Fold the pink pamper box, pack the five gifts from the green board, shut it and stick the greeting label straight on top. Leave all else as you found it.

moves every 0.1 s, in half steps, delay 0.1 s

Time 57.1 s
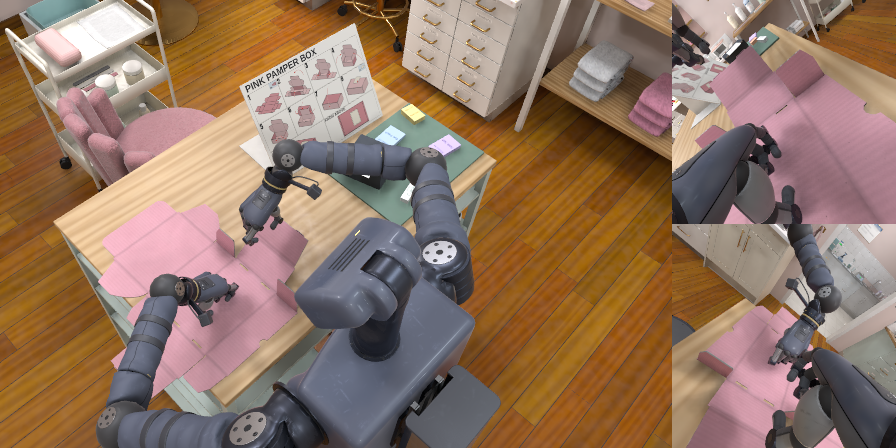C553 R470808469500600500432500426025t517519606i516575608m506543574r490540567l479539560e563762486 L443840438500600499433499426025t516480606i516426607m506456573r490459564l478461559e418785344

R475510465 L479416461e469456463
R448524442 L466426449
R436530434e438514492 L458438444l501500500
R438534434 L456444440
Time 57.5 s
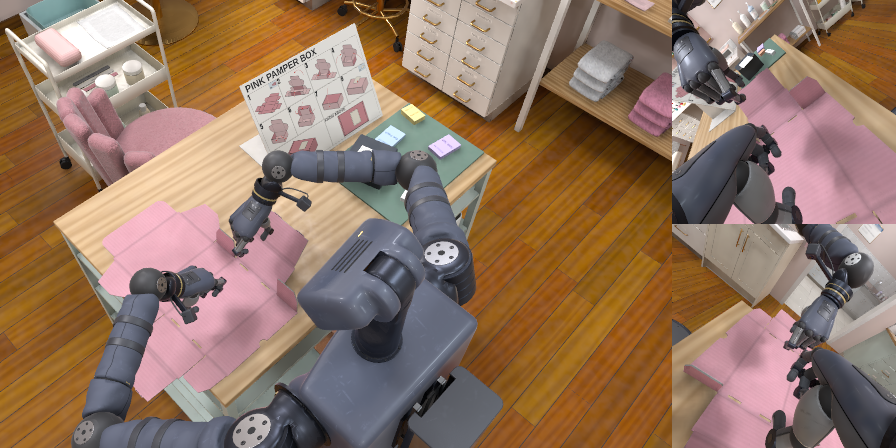C553 R463811460500600500433500426025t517519606i516575608m506543574r490540567l479539560e557764485 L437822428500600500433500426026t516482607i517425607m506456574r490459566l478461560e412776336

R446544440500500500500 L467456427502500496500
R456558446 L479472415506500494500
R462572455 L493496408510500492500r500501500
R469582465 L503518408512500488500
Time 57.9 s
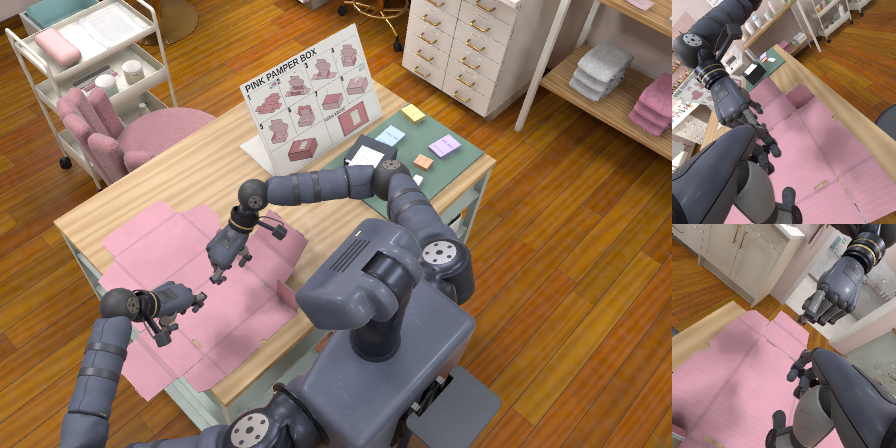C553 R451825447501600500433500426025t517519606i516575608m506543574r490540567l479539560e542771480 L431814409504600505433506426026t516482607i517425607m506456574r490459566l479461560e409771312

R481588479e479538477 L507540416512502488500
R494590490e489536478 L507556428510502490500
R498572498e495532482 L504576456506500494500
R500550500e498522488 L497586484
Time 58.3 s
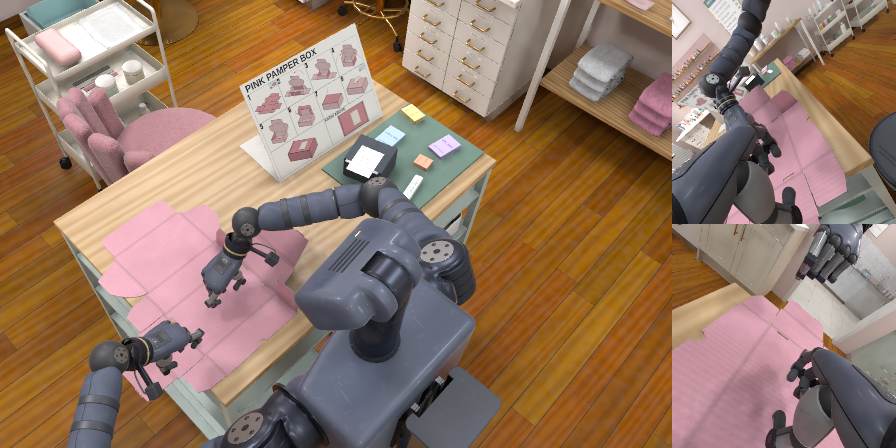C553 R448841443501600500433501426025t517519606i516575608m506543574r490540567l479539560e538777476 L432823394511599512433516427026t516482607i517425607m506456574r490460566l479461560e413772296

R500526502 L494574498500500498500
L496552502
L498526502
hold
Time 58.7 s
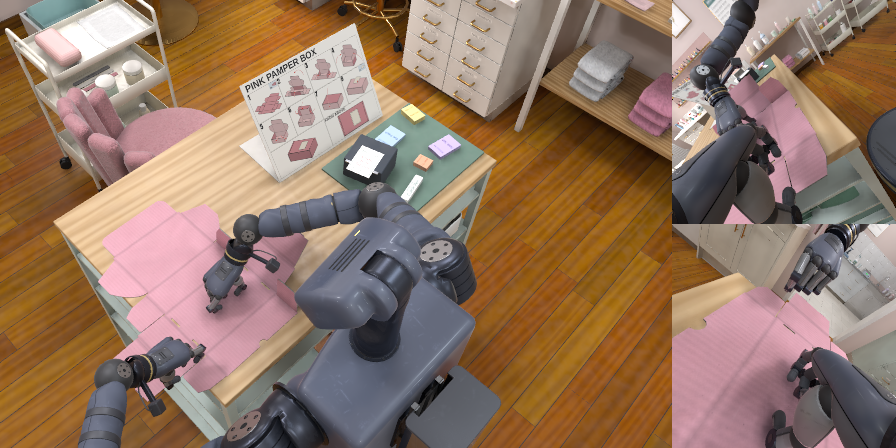C553 R448846444500600500433500426025t517519606i516575607m506543574r490540567l479539560e538780475 L432838394512598512434517427026t516482607i517425607m506456574r490460566l479461560e416777296

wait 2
L500500500
hold
R502498498
R504496496
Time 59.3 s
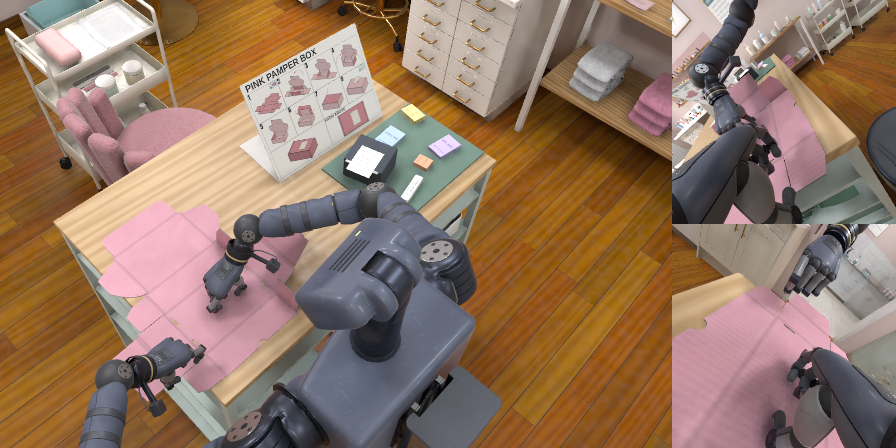C553 R448846444500600500433500426025t517519606i516575608m506543574r490540567l479539560e538780475 L431838394512599513434517427026t516482607i517425607m506456574r490460566l479461560e416777296

hold
hold
hold
R500502500
R500508500
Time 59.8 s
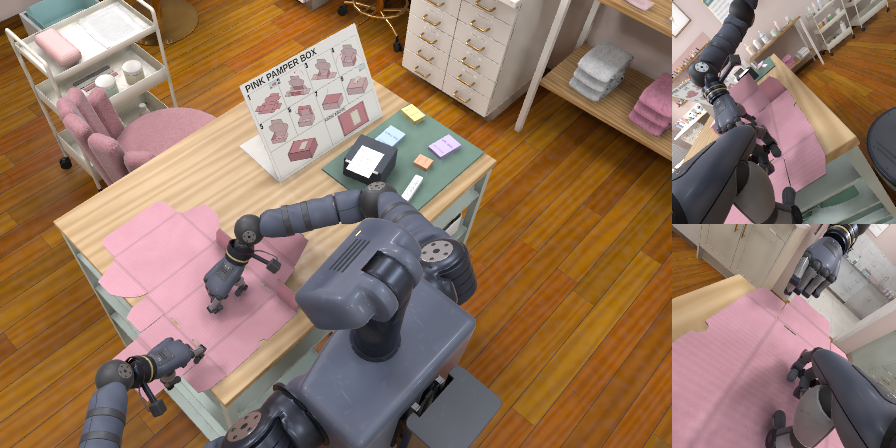C553 R448845443500600500432500426025t517519606i516575608m506543574r490540567l479539560e538780475 L431838394512599513434517427026t516482607i517425607m506456574r490460566l479461560e416777296

R500512500
R502514500
R502518500
Ri500501501
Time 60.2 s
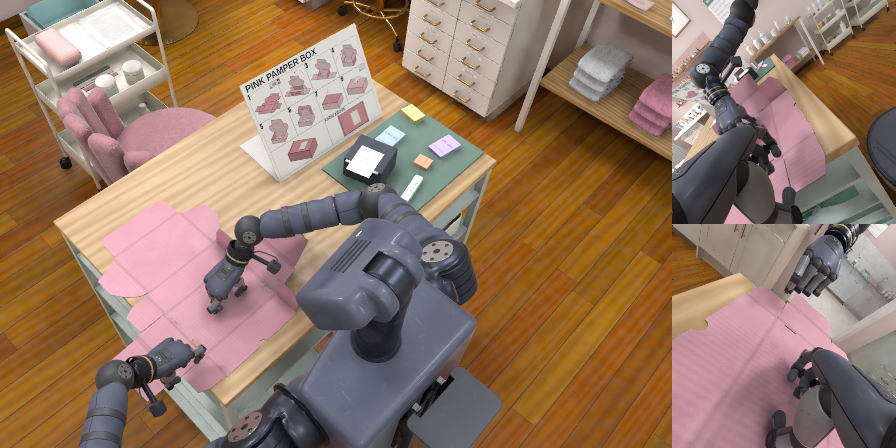C553 R448846443499600500432500426025t517519606i516575607m506543574r490540567l479539560e538781474 L432837394512599513434517427026t516482607i517425607m506456574r490460566l479461560e416777296

hold
Rt499499501
Ri499501502
Ri499502502 L498506502
R502522500 L498520502
R502526500 L498534502
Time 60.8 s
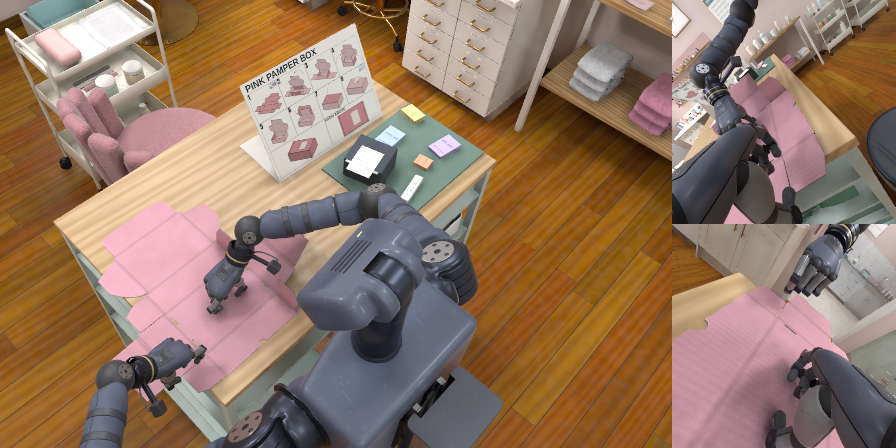C553 R448846443499600500432500426025t517519606i516574607m506543574r490540567l479539560e538781474 L432839394512599513434517427026t516482607i517425607m506456574r490460566l479461560e416778297

R502530500 L498538502
R502532500i499503503 L500532504
R502534500 L504518512e498504510
L509506516
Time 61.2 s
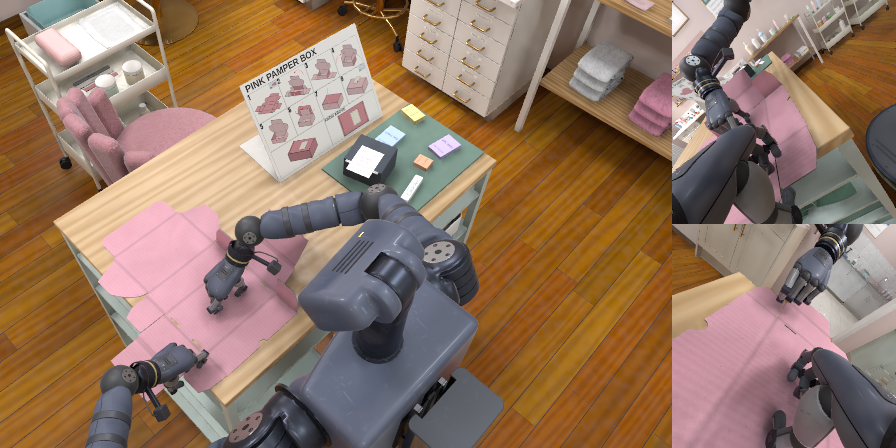C553 R448846443499600501432500426025t516519606i516574607m506543574r490540567l479539560e538781474 L432845394512598513434517427026t516482607i517425607m506456574r490460566l479461560e417781298

L507502516
L505502514
Ri499504503 L506502512
L506500512500500500500t499497499
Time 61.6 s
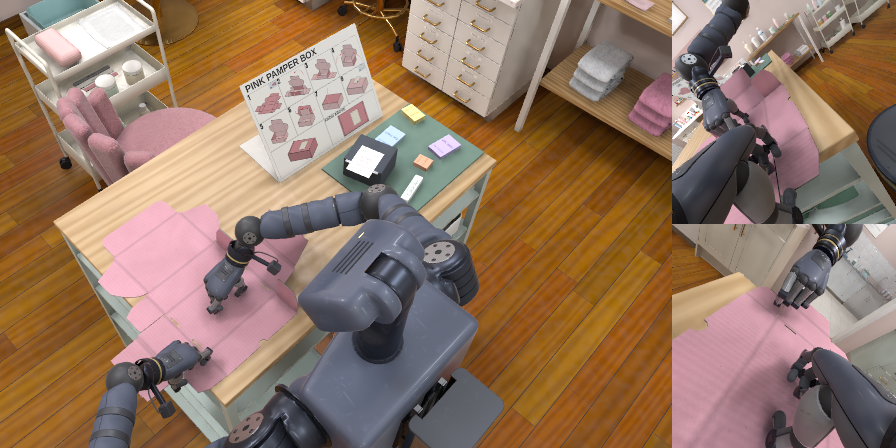C553 R448846443499600501432500426025t516518606i516574607m506543574r490540567l479539560e538781474 L434845396511599513434517427028t517484607i517425607m506456574r490460566l479461560e417781300

Ri499505504 L506494512494502502500
L507484514490502506500t499495498
L509476516486500511500
Rt498500501 L511476518485500515500t499494497
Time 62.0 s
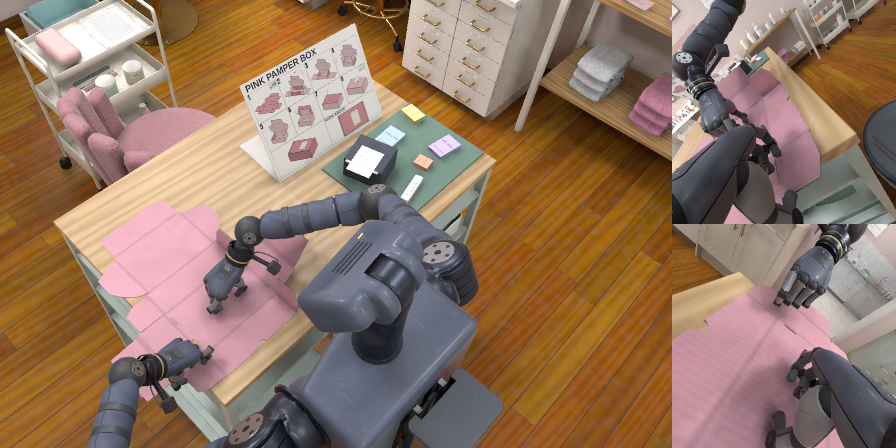C553 R448846443499600501432500426025t517518606i517574607m506543574r490540567l479539560e538781474 L434844396508599508433511427029t517485608i517425607m506456574r490460566l479461560e416780301

Ri498506504 L515476519485500515500t499493496
L517478521484500513500
Ri498507504 L517484523484502511500t499493496
L517490523486502509500t499493496
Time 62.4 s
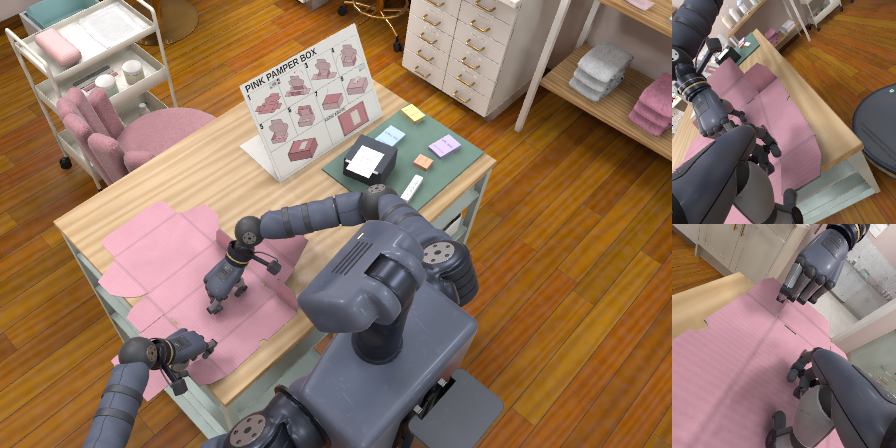C553 R448846443499600501432500426025t516518606i516574607m506543574r490540567l479539560e538781474 L436837398495600495433493426028t517483607i517425607m506456574r490460566l479461560e412777309

L513496520492500506500
Ri498508504 L506500512500500500500
L492502494510502488500
R502536500i498508505 L479510481517502481500
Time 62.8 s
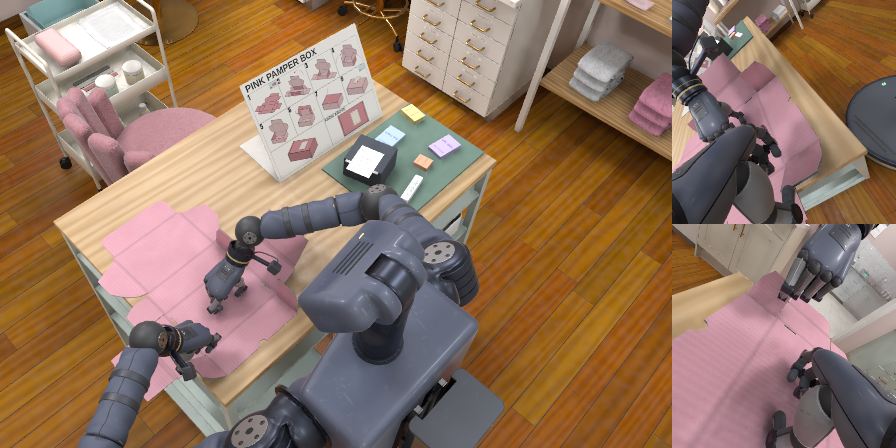C553 R448846443499600500432500427025t516519606i516574607m506543574r490540567l479539560e538781474 L437834399490599491434487426024t517480605i517425607m506456574r490460566l479461560e411776311

L469530473521500479500t499500500
Rt498499502 L467544473523500477500t500504502
Ri498508505 L477550483523500477500t500505503
R502536500 L490542498519498481500
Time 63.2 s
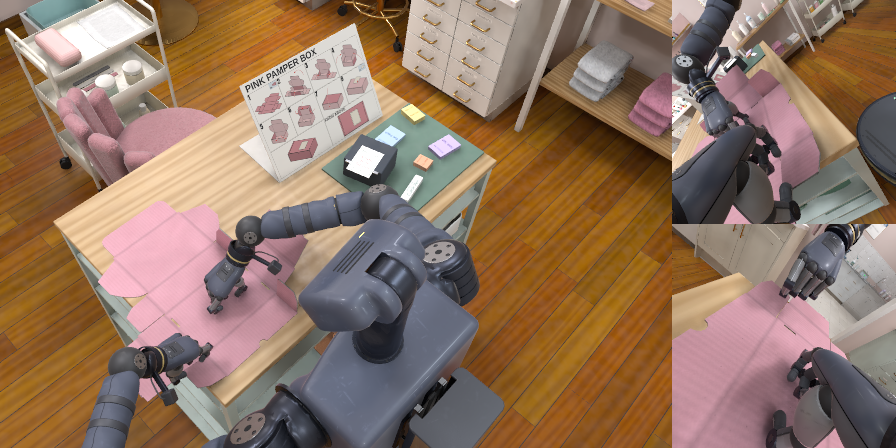C553 R448846443499600500432499427025t516519606i516575607m506543574r490540567l479539560e538781474 L433841394508599509433512427023t516479605i517425607m506456574r490460566l479461560e416779298

Ri498509505 L502524512514500487500
Rt498499502 L513508522508500492500
L519504527e497506516
L515498527
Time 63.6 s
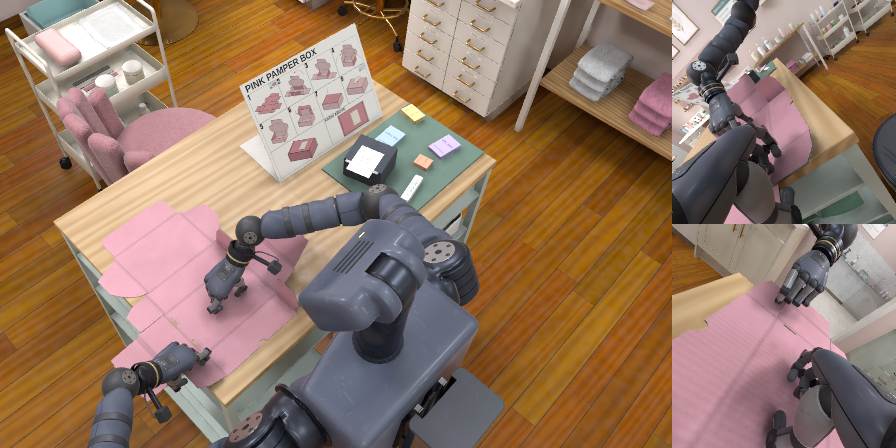C553 R448846443499600500432499427025t516519606i516575607m506543574r490540567l479539560e538781474 L435844397516597518435524428026t516481606i517425607m506456574r490460566l479461560e417782299

R502536500i498510505 L511488522
L507480514
L507474514498500502500
R502536500 L509470518
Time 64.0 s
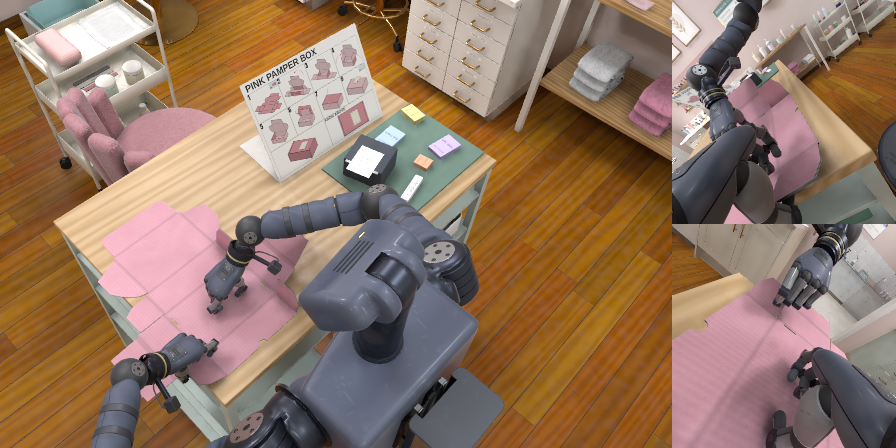C553 R448846443499600500432499427025t516519606i516575607m506543574r490540567l479539560e538781474 L438842400516597518435524428026t516481607i517425607m506456574r490460566l479461560e417782301

L513470522496500502500
Rt498498502i498511505 L517474525496500502500
L519482529496500502500t501500499
L521488531496500502500
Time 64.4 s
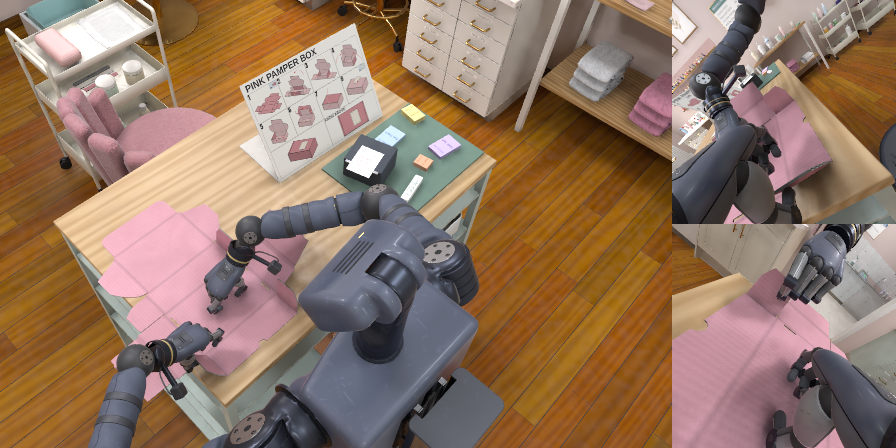C553 R448846443499600500432499427025t516519606i516575607m506543574r490540567l479539560e538781474 L442835404514598516434521428026t516482607i517425607m506456574r490460566l479461560e415780304

Ri498511506 L523496533496500502500
L523502535496502502500
Ri498512506 L521508533
L519514529500500500500
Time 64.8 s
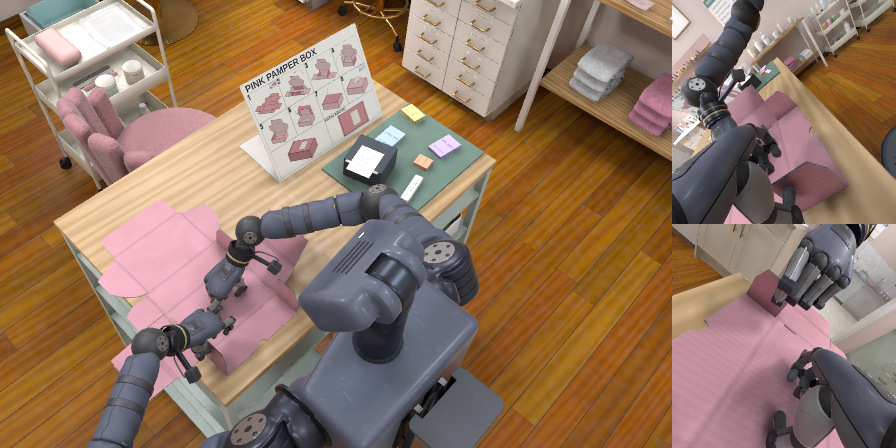C553 R448846443499600500432499427025t516519606i516574607m506543574r490540567l479539560e538781474 L448833411512598513433517427026t517482606i517425607m506456574r490460566l479461560e414781312

L517520527
Ri498513505 L517526525t500499500
L513528522
L511528520e505510518
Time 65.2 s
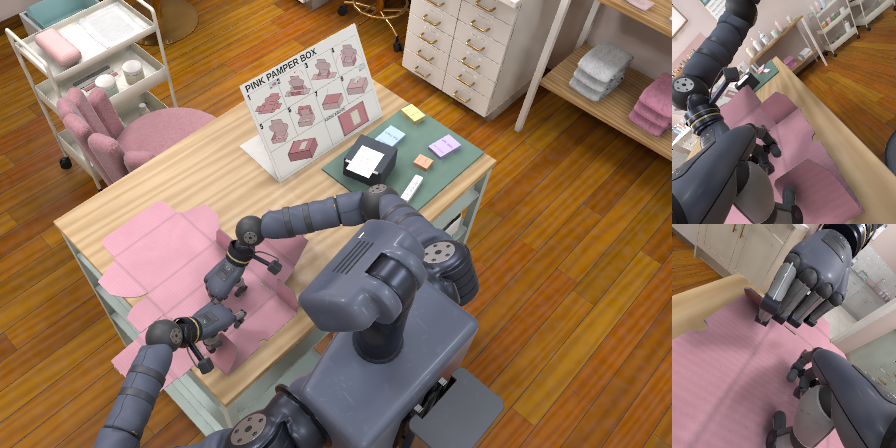C553 R448846443498600500432499427025t516519606i516574607m506543574r490540567l479539560e538781474 L453837417512598513433517428026t517481606i517425607m506456574r490460566l479461560e416786319

L507530516t499500500
Ri498514505 L502526512
Rt498498503 L500520508
L498496504
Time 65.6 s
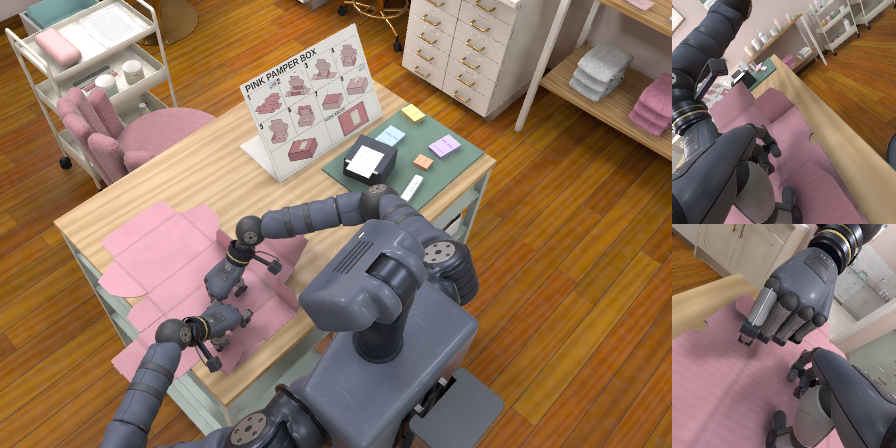C553 R448846443498600500432499427025t516519606i516574607m506543574r490540567l479539560e538781474 L456842419511599513433517427026t516481606i517425607m506456574r490460566l479461560e417788322

L496448502
L490412498
L480408489
Ri498514505 L463424473
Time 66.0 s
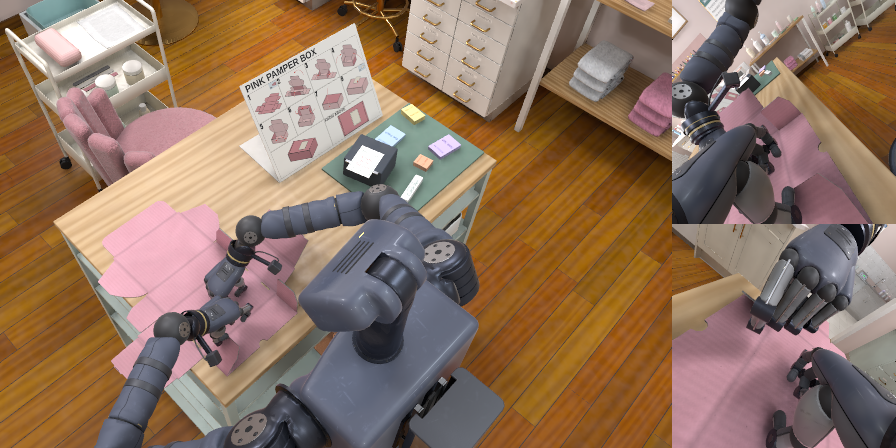C553 R448846443498600500432499427025t516519606i516575607m506543574r490540567l479539560e538781474 L456832419511598513433517428026t516481606i517425607m506456574r490460566l479461560e414784321

L442458452
Rt498497503 L426486435e493464426
Ri498514505 L421498429
L416504439
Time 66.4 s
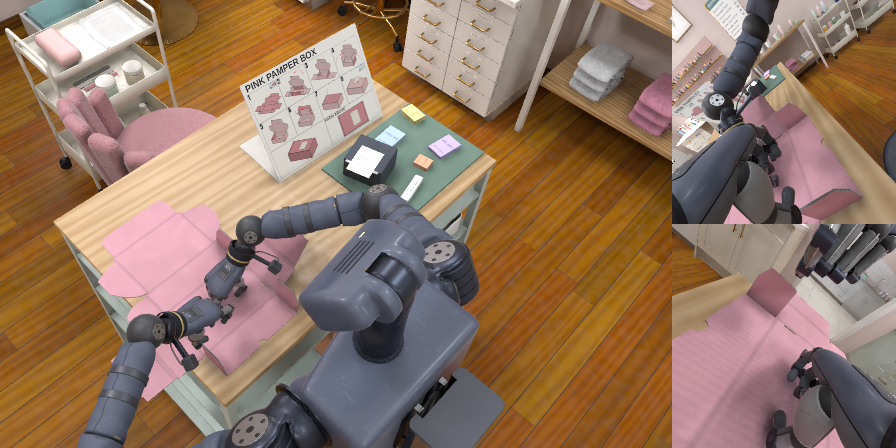C553 R448846443498600500432499427025t516519606i516575607m506543574r490540567l479539560e538781474 L445820409511598513433517427026t516481606i517425607m506456574r490460566l479461560e411775309

L409510463498496498500
Rt498496503 L404516494498494498500
Ri498515505 L407522529498492500500
L410526555500490500500
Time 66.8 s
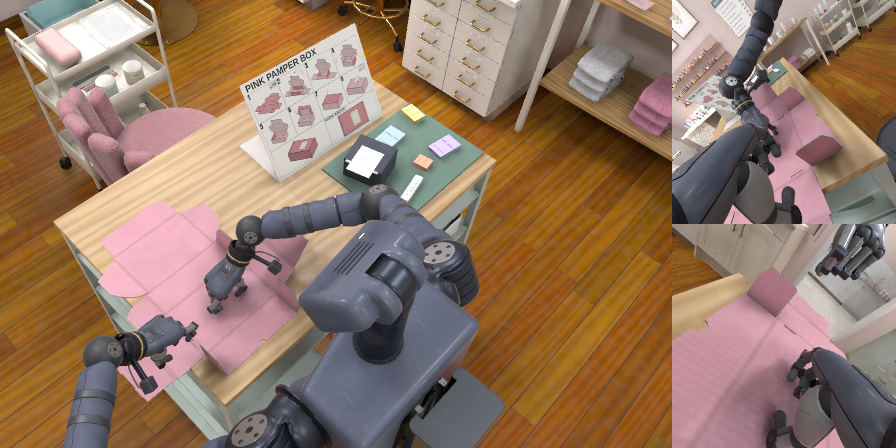C553 R448846443498600500432499427025t516519606i516575607m506543574r490540567l479539560e538781474 L426821400512598513435518426026t516481606i517425607m506456574r490460566l479461560e412772300

L412526563500488500500e492514566
L414528565498488500500e493508574
L418532567498488502500
L425536571500490502500
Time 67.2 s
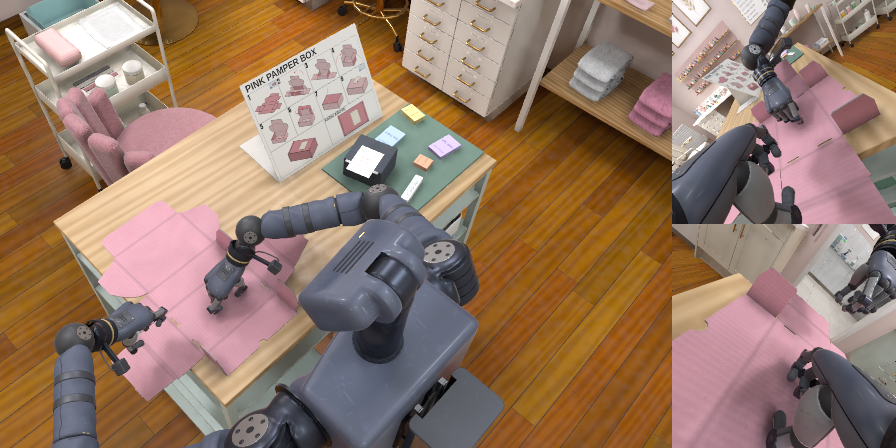C553 R448846443498600500432499427026t516519607i516576607m506543574r490540567l479539560e538781474 L406827413511598514443518420026t516481606i517425607m506456574r490460566l479461560e411776319

L431542577500490502500
L443546572500490500500
L458538558500492502500
L471526539500494502500
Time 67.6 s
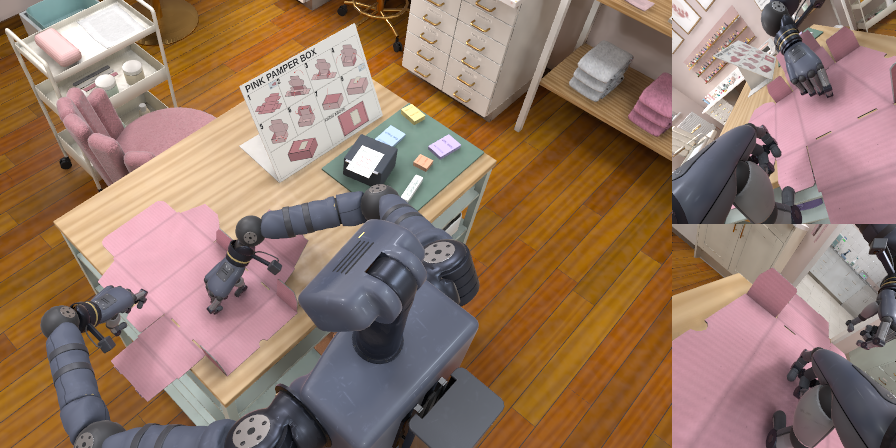C553 R448846443498600500432499426026t516519607i516576607m506543574r490540567l479539560e538781474 L394834427510598515448518417026t516481606i517425607m506456574r490460566l479461560e413779336

Rt498496502
L492506506
Ri497514505
hold
